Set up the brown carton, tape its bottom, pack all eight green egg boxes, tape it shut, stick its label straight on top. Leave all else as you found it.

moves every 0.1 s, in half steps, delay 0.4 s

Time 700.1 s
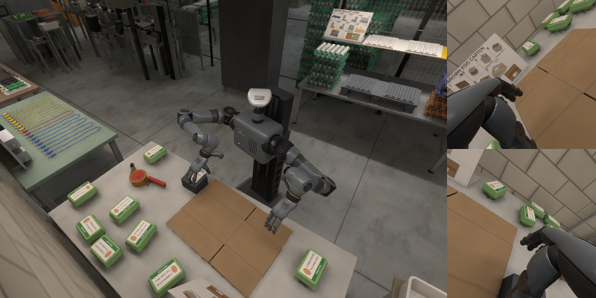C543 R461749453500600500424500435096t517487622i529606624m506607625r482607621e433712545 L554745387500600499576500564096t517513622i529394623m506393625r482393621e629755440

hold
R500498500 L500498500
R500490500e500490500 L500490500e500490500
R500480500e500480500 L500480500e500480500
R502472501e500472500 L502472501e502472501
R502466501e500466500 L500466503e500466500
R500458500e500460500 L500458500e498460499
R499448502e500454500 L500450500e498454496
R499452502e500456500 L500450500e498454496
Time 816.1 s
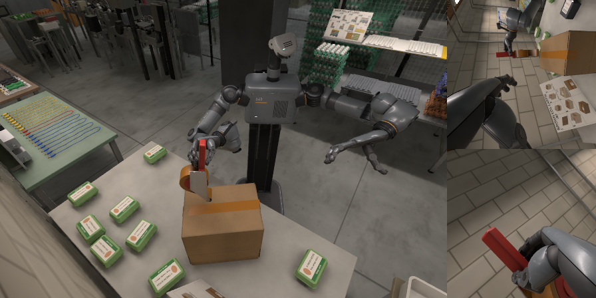C543 R475648386500509400404473498016t516529624i525563624m506562625r486558620e458705490 L598641368477562425597507476096t517537606i532370607m506369608r479369604e666657463

R501536498500502507500
R518530503500500507500
R520526503501500506500
R520520503
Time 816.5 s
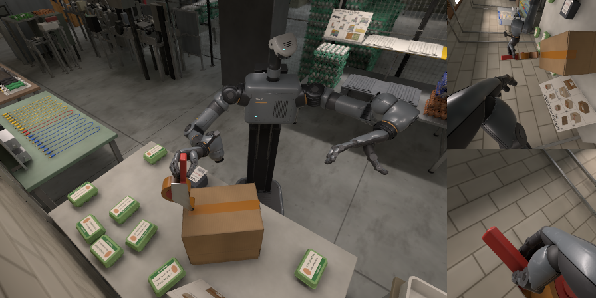C543 R459657380499512401405469497016t516529624i525563624m506562625r486558620e452704498 L599641368477562425597507477096t517537606i532370607m506369608r479369604e666657464

R522514504
R523514503
R524518498502500501500
R524520495
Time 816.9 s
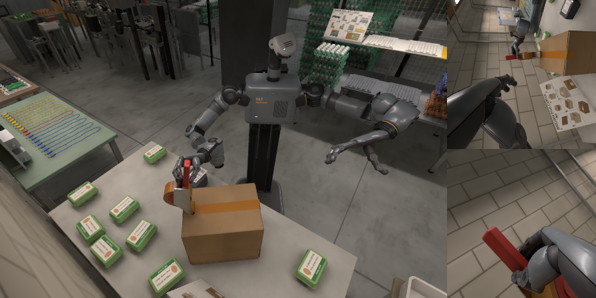C543 R463664381498512401406465497016t517529624i525563624m506562625r486558620e453707501 L599641368477562425597507477096t517537606i532370607m506369608r479369604e666657464

R522520494t504525491r500494497e506504495
R521522496e506504495
R521522496e509508494
R511520496e508508496
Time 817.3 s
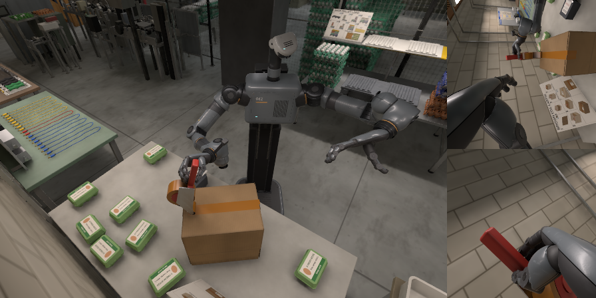C543 R468664382498511401407464498016t516530623i525563624m506563625r486560620e455708500 L599641369477562425597507477096t517537606i532370607m506369608r479369604e666657464

Ri499486495r500493497e504504501
hold
hold
R485516494 L495500496
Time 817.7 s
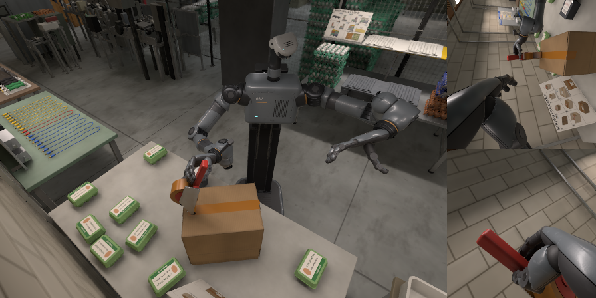C543 R473665382498511401407463498016t516530623i525562624m506563625r486562620e457709498 L599641369477562425597507477096t517537606i532370607m506369608r479369604e666657464

R475516493
R469518494
R468518493
R468520493
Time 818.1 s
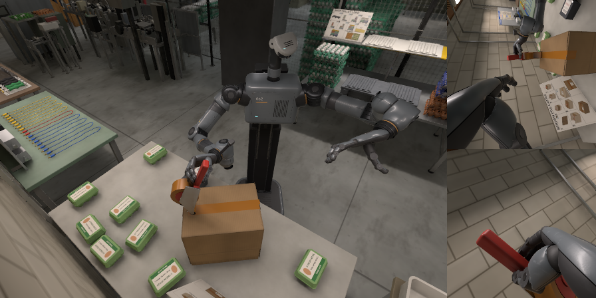C543 R473665382498511401407463498016t516530623i525562624m506563625r486563620e457709498 L599641369477562425597507477096t517537606i532370607m506369608r479369604e666657464

R469520491e489496512
R479520491e492496507
Re498500503 L496502495
hold
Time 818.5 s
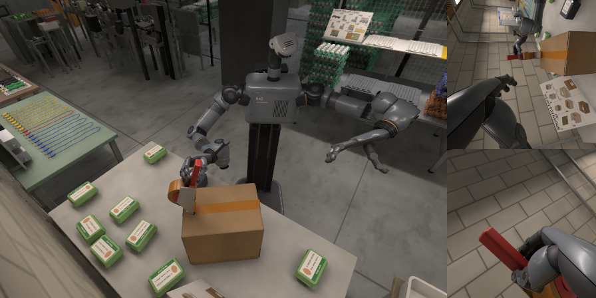C543 R468665382498510401407463498016t518530623i525564624m506563625r486561619e455709500 L599641369477562425597507477096t517537606i532370607m506369608r479369604e666657463

R498520493
R498518493 L498502496
R496504492t500523492i499483494r500496498
R495490494
R498476496
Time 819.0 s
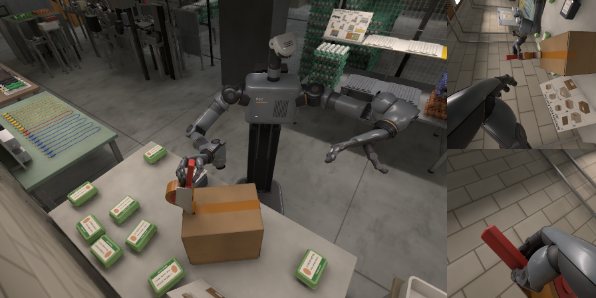C543 R465665382498510401407464498016t519531623i525565625m506563625r486560619e454708501 L599641369477562425597507477096t517537606i532370607m506369608r479369604e666657463

R500464500
R502470504
Re494492498
hold
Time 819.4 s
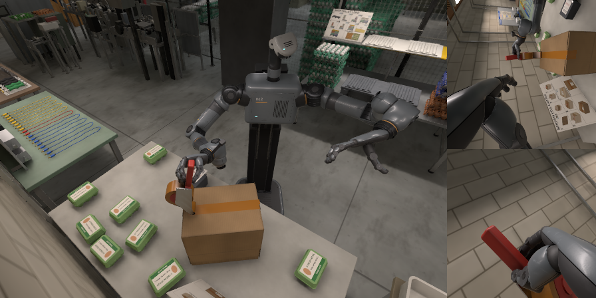C543 R464664381498512401407464498016t518531623i525564624m506563625r486560619e454707500 L599641369477562425597507477096t517537606i532370607m506369608r479369604e666657463

hold
hold
hold
R504496505
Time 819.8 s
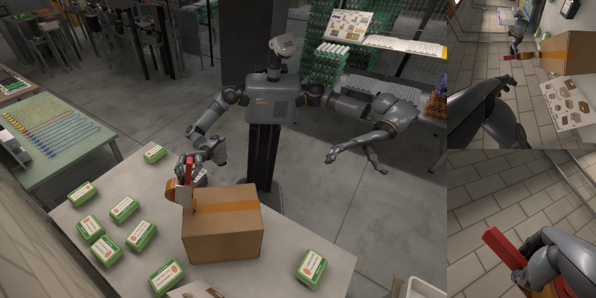C543 R465660381498512401406465497016t518530624i525564624m506562625r486559618e454706498 L599641368477562425597507477096t517537606i532370607m506369608r479369604e666657463

R501494508t500524491r500498499
R501494508
hold
hold
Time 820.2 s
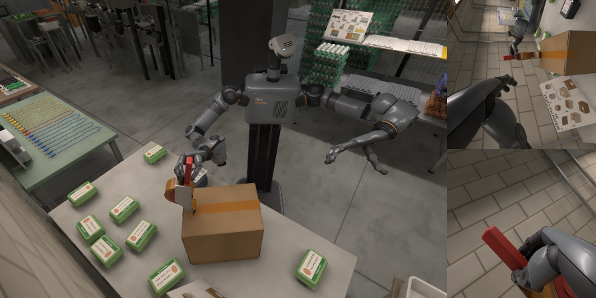C543 R464660380498512401406465497016t518530624i525564624m506562625r486559618e453706498 L598641368477562425597507477096t517537606i532370607m506369608r479369604e666657463

hold
R499496502
R487492500
R474490501
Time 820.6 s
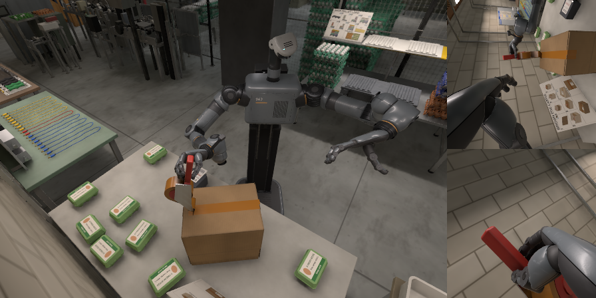C543 R464659382498512401406465497016t517530623i525564624m506562625r486560618e453706499 L599641368477562425597507477096t517537606i532370607m506369608r479369604e666657463

R469498501
R472508501
R483520502e494500515
R496528502e498504516
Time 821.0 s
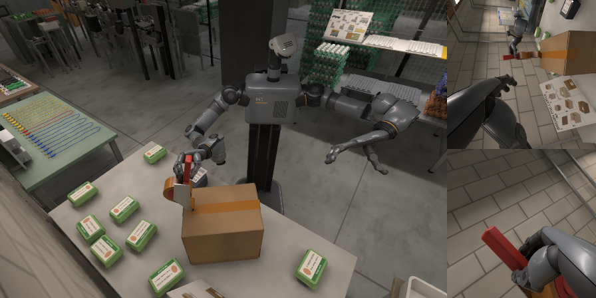C543 R463658381498512401406465497016t517530623i525564624m506562625r486560618e453706499 L599641368477562425597507477096t517537606i532370607m506369608r479369604e666657463

R503524502e503506510
R506514502e502506504
R506510502e502504501
R504512501e503504502
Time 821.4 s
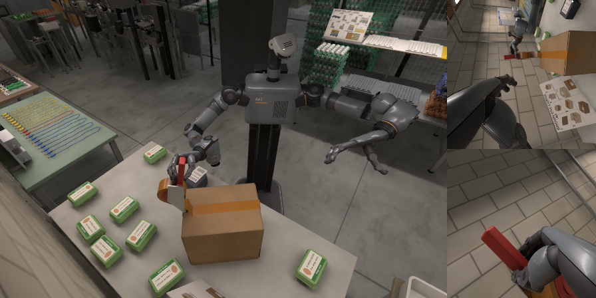C543 R457662381498512401406465497016t517530623i525564624m506562625r486560618e451705502 L598641368477562425597507477096t517537606i532370607m506369608r479369604e666657463

R503512500e502502504
hold
Rt500524492m500494498r500497499
hold
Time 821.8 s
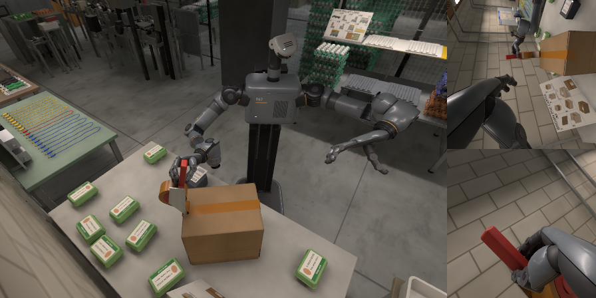C543 R459664382498511401406465498016t517531623i525564624m506563625r486560619e452707503 L599641369477562425597507477096t517537606i532370607m506369608r479369604e666657463

hold
R507510498
R515510496
R520510497
R522510497
R528510499
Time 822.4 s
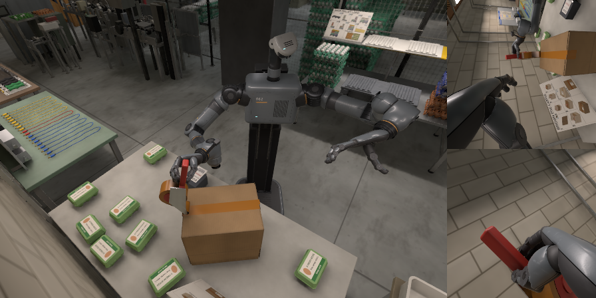C543 R459664382498511401407464498016t517531624i525564624m506563625r486561619e452707503 L599641369477562425597507477096t517537606i532370607m506369608r479369604e666657464

R531510499
R533510500e508506489
R534508498i499487495r500496499e510504487
R534506498t504526491e512506487
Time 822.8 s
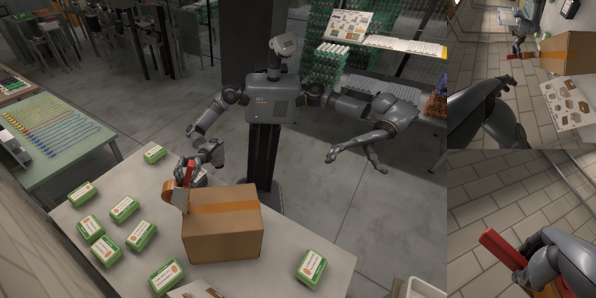C543 R463665382498511401407464498016t516530624i525563624m506563625r486562619e454708502 L599641369477562425597507477096t517537606i532370607m506369608r479369604e666657464

R533502500e514506488
R527486501t506526490i500489496m500493497e510502483
R522470501e509494479
R519460502e507492475
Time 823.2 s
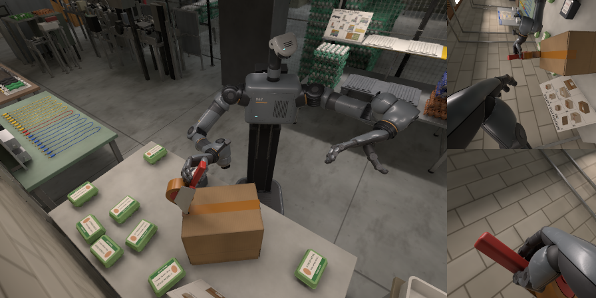C543 R470666382498512401407464498016t513529624i525561624m506563625r486564620e456709499 L599641369477562425597507477096t517537606i532370607m506369608r479369604e666657463

R521454506t503524491i499484495r500497499e508490473
R532456517500500497500e512494474
R547458528501500496500e519496472
R555460534501500496500e523498470
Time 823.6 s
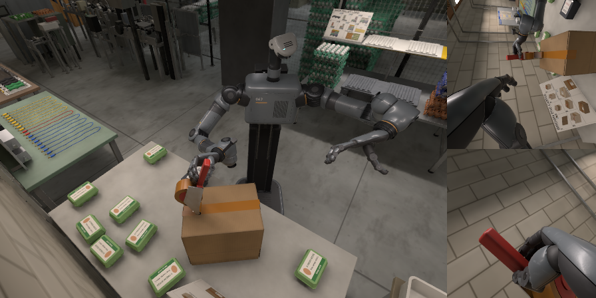C543 R476664382498513401407465497016t516531624i525564624m506563625r486561619e458709496 L599641368477562425597507477096t517537606i532370607m506369608r479369604e666657463

R556460532501500496500e527498468
R554462531501500496500e529494465
R554462531501500496500e532492461
R554462531501500496500e533490460
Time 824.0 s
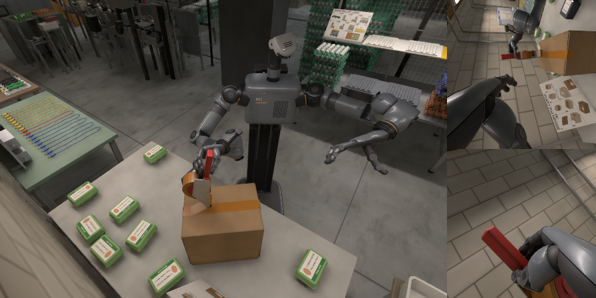C543 R483655385498513401406467497016t517531623i525564624m506563625r486561619e461708490 L598641368477562425597507477096t517537606i532370607m506369608r479369604e666657463

R550464530499500494500e533488460
R531476519500500497500
R510490507
R499498502
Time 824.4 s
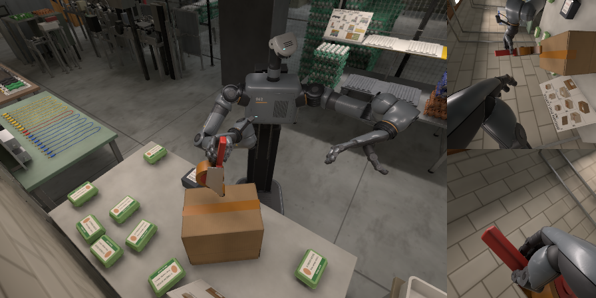C543 R495647392499514401404471497016t517531623i525564624m506563625r486561619e468707483 L599641368477562425597507477096t517537606i532370607m506369608r479369604e666657464

hold
hold
hold
Rt501524491 B500500496
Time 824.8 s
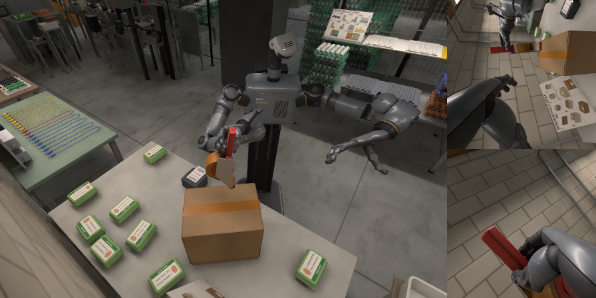C543 R502642396499514401404474497016t517531623i525564625m506563625r486560619e473706477 L599641368477562425597507477096t517537606i532370607m506369608r479369604e666657463

B500500487
B500500473
L494498501 B500500458
R493498502 L492498501 B500500446
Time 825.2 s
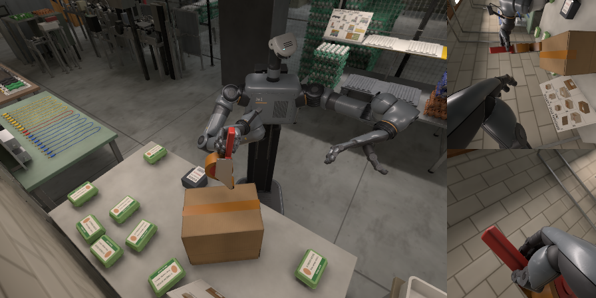C543 R502642396499514401404474497016t517531623i525564625m506563625r486560619e473706477 L598641368477562425597507477096t517537606i532370607m506369608r479369604e666657463

R492498504 B500500437
L496498502 B500500431
R499498504 B500500426
B500500425
